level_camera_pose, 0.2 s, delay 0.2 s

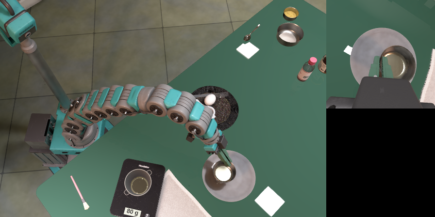R 195 1119 358, 48 80 -36, -41 -16 -90, 5. Camera 1945, -3 89 46, 100 4 0
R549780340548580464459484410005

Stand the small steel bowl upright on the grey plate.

R555781340550579464460484410000
